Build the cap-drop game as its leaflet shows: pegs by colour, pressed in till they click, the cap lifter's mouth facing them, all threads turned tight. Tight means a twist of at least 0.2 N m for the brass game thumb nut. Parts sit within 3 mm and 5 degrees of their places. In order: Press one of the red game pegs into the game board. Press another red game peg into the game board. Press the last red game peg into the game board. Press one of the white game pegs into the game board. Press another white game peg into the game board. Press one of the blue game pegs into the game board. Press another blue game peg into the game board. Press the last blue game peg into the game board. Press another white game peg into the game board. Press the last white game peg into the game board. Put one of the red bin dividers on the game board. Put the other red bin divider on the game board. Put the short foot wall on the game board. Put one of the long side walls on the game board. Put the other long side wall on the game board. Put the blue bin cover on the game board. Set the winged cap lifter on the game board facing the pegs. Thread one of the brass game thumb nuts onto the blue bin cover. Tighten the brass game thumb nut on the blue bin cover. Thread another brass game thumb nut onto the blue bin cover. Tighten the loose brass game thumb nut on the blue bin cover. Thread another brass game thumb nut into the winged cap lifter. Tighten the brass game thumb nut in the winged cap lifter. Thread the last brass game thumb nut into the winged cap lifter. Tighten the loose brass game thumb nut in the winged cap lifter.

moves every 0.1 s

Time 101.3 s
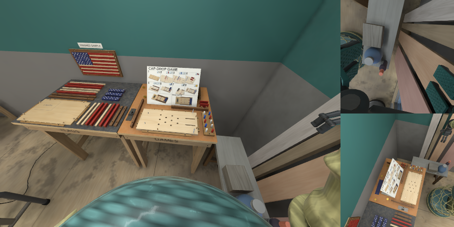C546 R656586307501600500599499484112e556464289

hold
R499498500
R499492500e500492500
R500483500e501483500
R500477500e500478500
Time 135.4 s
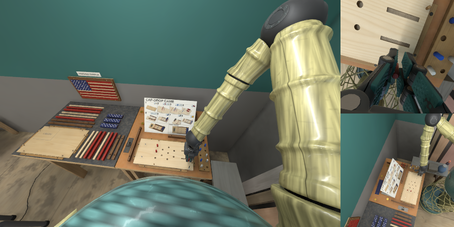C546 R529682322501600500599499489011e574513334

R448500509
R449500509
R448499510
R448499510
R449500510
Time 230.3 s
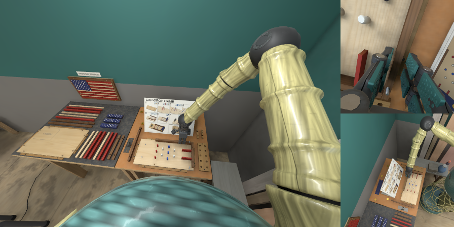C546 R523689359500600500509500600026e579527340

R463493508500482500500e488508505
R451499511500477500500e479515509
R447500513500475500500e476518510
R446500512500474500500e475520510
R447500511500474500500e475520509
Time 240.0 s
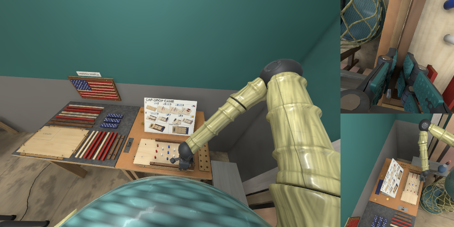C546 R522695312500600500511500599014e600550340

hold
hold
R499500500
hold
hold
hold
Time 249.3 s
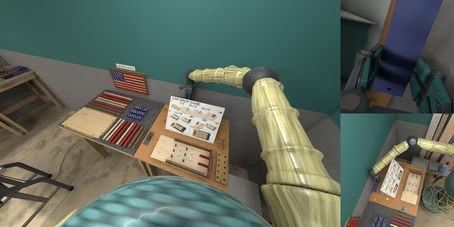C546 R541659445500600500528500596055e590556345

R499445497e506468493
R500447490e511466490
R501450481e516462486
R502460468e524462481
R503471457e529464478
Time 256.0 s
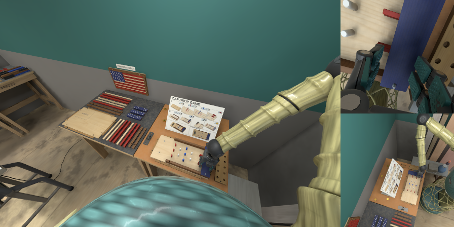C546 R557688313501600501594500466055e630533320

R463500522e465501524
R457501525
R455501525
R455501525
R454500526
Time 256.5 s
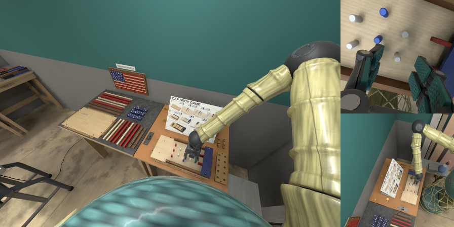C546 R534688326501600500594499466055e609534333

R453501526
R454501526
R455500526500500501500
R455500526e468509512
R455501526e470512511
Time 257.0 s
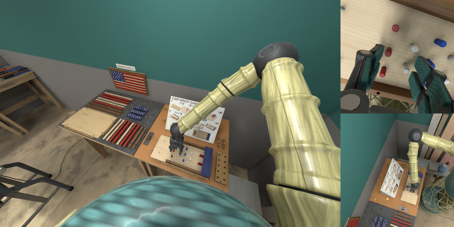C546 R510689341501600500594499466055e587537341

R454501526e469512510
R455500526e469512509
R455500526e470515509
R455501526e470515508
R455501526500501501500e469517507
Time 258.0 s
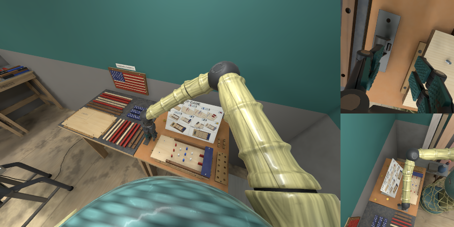C546 R462691368501600499594499465055e554555349

R477511514e481519502
R487511507
R495507502
R499501501
hold
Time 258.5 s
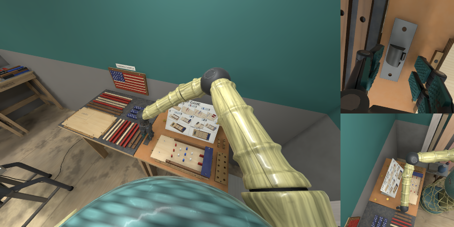C546 R457695371500600500594500465055e548561350

hold
R500508503
R499516506
R500520504
R500518502e498516501
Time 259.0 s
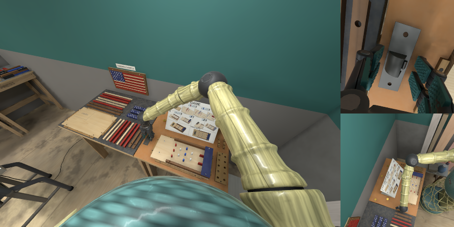C546 R457701373500600500594500465055e546565350

R500511500e498511501
hold
hold
R499500499500500500460
R500499500500500500460
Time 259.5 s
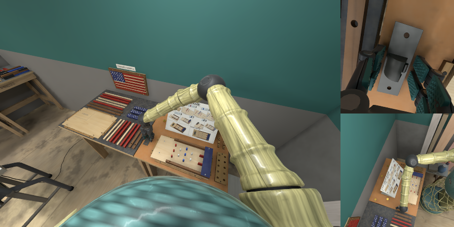C546 R457704373500600500594500465043e546569350

R500499500500500500460
R499500499500500500490
R499498499500500500490
R500493500500500500490
R501487499
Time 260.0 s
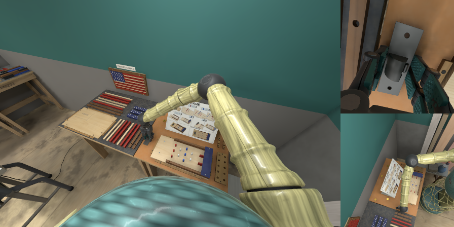C546 R457702373500600500594500465042e546568350

R508485494
R517485487e518482499
R527488479e524481499
R534490474e527478498
R537491472e526476497
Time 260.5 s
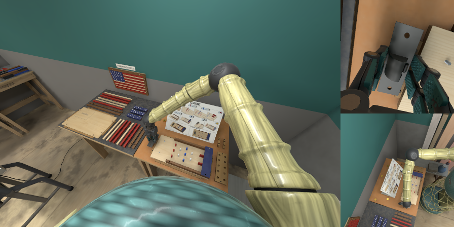C546 R469695363500600500594500465042e555556349

R537493471e526478496
R534494474e523482496
R529495478e520485496
R522497484e514489497
R514498490e510493498
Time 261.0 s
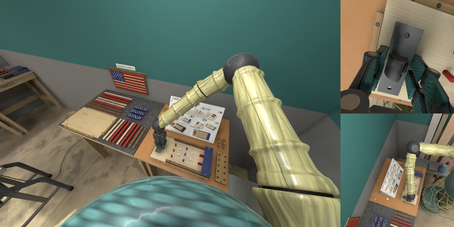C546 R484693351500600500594500465042e566547347

R506498495e505496499
R502499498e502500500
hold
hold
R500502501
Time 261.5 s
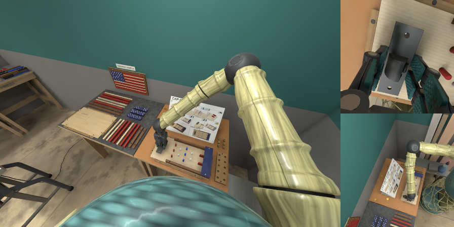C546 R486693351500600500594499465042e567547347

R500505502
R499505501
R499503500
R500501499501500500500
R500501499
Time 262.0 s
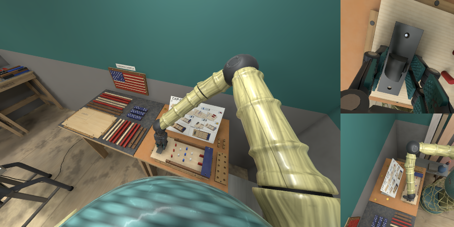C546 R485695351500600500594500465042e566548347

R500501499
R500501500
R500502500
R500502500
hold
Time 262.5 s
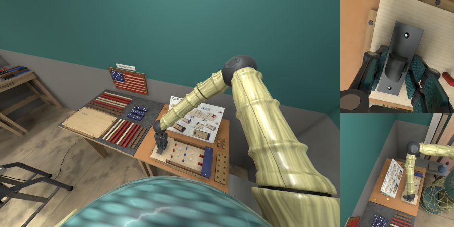C546 R486696351500600500594500465042e566549348

hold
R499502500
R500505500
R500506500
R500505500500500500513
R500503500
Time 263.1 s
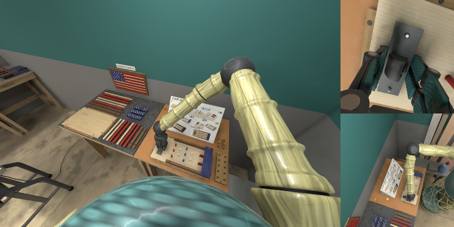C546 R485699351500600500594500465045e565550348

hold
hold
hold
hold
R500484500e507489497
R502468502500497500490e513478494
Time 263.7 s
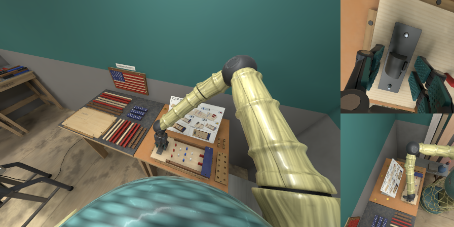C546 R486694351500600500594500465055e566548347

R511462512500487500484e524477493
R522466522500476500500e533481492
R528468529500469500500e539485490
R530468532500467500500e540489489
R529466532499467500500e540489488
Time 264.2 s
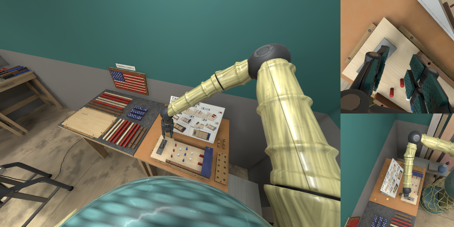C546 R498676365500600500599500514039e583539342

R529465531500467500500e538490487
R530466530500467500500e536494487
R530467531500467499500e534495487
R530467531500467499500e532496487
R529466532500467500500e530498487
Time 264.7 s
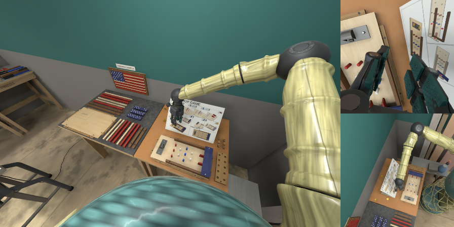C546 R514657381500600500573500569039e603535335

R528466531500467500500e527499488
R529467531500468500500e523499489
R529467531500475500500e520497489
R529468531501483499500e516497490
R530469532501491499500e512496492
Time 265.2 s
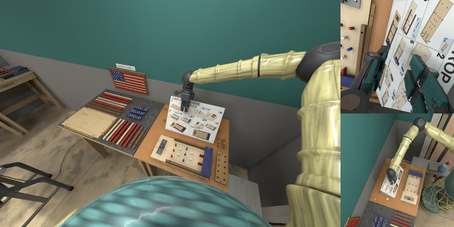C546 R530639398500600500535500594039e616534329

R531472534e509497494
R533477536e508501496
R535483537
R535488538
R535492539e500509503
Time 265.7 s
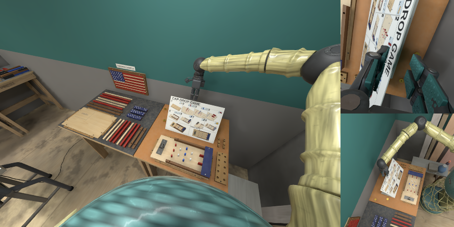C546 R549629418500600500534500594039e619535327

R536498540e499515506
R536506538e497518508
R533518535e494521510
R528529531e493527511
R520541523
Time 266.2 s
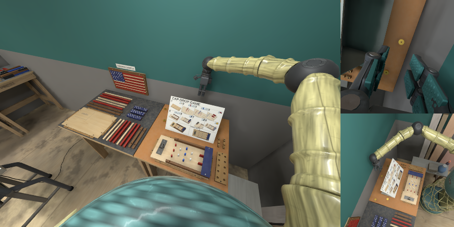C546 R567638437500600499534501594039e617546332

R512550514
R505554506e495530508
R501555501e496530507
R499556499e496531506
R498555500e493530506
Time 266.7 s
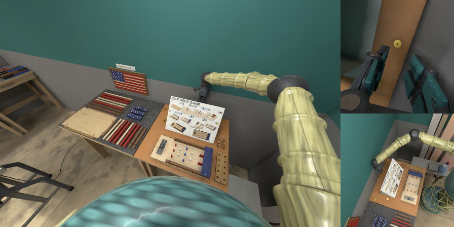C546 R569667440500600499534500594039e614562337

R498556499e492532506
R499554500e492533506
R500551499e492533504
R500544499
R499534499
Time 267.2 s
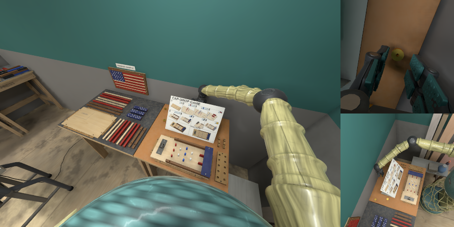C546 R569692440500600500534500594039e609579339

R498521500
R499510500
hold
R500500499
hold
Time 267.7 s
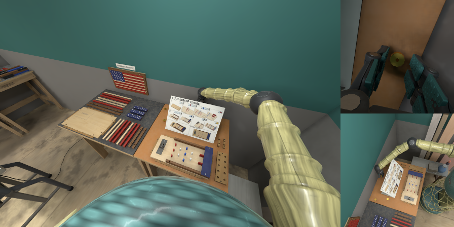C546 R569696440500600500534500594039e607582340

R500501500
R499505500
R497510499
R498512499
R500510500500500500461
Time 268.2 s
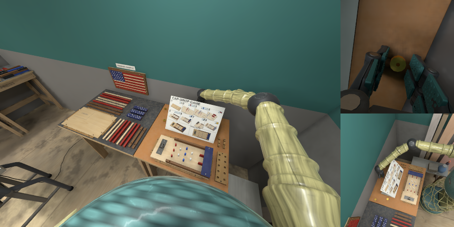C546 R569701439500600500534500594038e606585340

R500505500
hold
R499500500
R499499500
R499493500
R500485500
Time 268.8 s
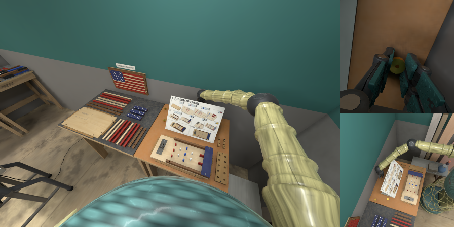C546 R568701439500600500534500594022e606585340

R500474500e508486498
R499465500e510482497
R500455500
R499447500
R499443499e510465495
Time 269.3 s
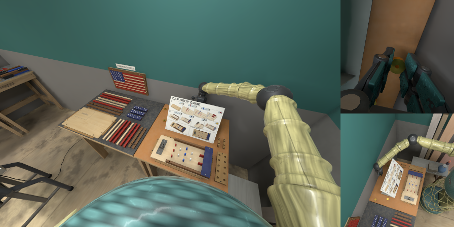C546 R568681440501600501534499594022e611572338

R499443499e509467494
R501443500e509470493
R500444500
R500444499
R498443496e506470492
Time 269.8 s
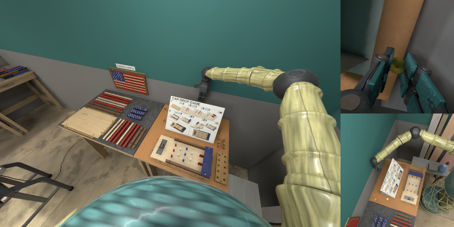C546 R568651439500600501535499594022e615554335

R495446487
R491451478
R487463466e517470482
R483476455e521475480
R482490449e522480479
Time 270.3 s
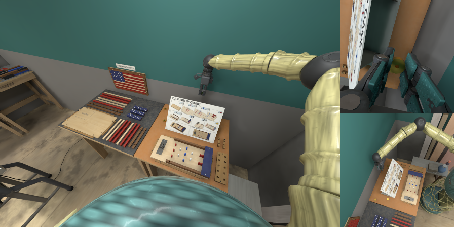C546 R563629425501600501535499594022e624538326

R484500447e521484480
R488511446e522491481
R493517447499498501500e522496482
R500522451499491501500e523501482
R504525458499481500500e522508485
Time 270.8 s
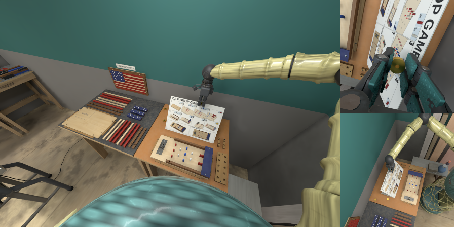C546 R558634398500600501529499596022e635533315

R507528462499468500500e522515487
R508529465499459500500e521518488
R511529467499455500500e521518487
R511529468500454500500e520518487
R511530468500454500500e519518487
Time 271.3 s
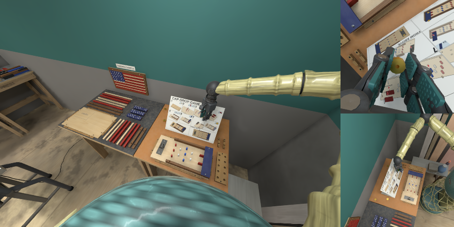C546 R563649379500600500457500590022e647541308

R511530467500454500500e517516487
R511529468499455500500e518516486
R511529468500454500500e515515487
R511529467500454500500e514514487
R511529467500454500500e515514486
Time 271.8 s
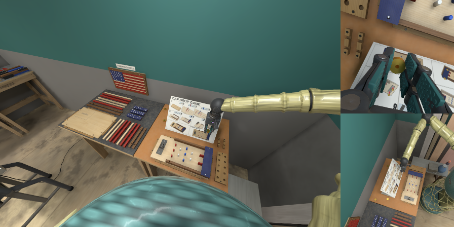C546 R569666361500600500403500526022e656550301

R511529468500454500500e513514487
R511529468500454500500e511512488
R511529468500455500500e511511488
R510526470500458500500e509509490
R507520477500467500500e505506494
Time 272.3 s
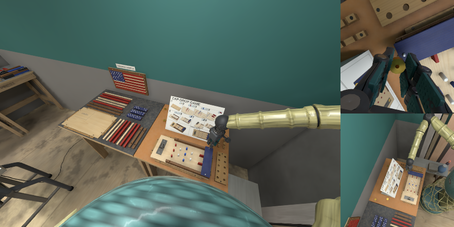C546 R575681344500600500416500446022e662556294

R505514484500476499500e502505497
R503507492500488499500e502501498
hold
hold
R499500500499500500500
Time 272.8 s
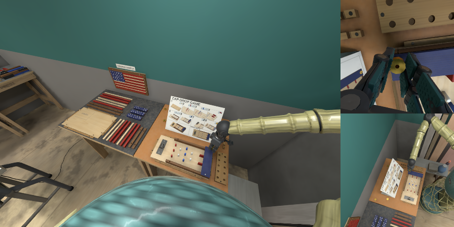C546 R577685340500600500430500429022e663557293

hold
R499500500500500500500
hold
hold
R491500505
